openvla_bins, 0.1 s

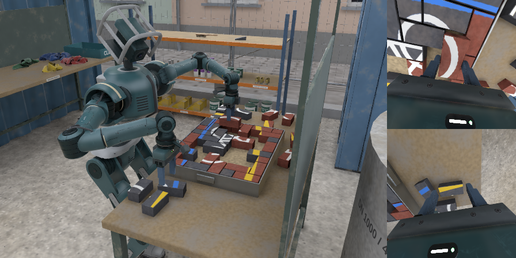R -93 166 1187, 0 91 41, -41 38 -83, 68. L 198 -67 1797, 1 91 41, 41 -38 83, 52. Base. Camera 811, 0 -91 -41

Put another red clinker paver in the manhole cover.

128 128 128 128 128 128 157 128 131 129 128 128 128 95 128 128 128
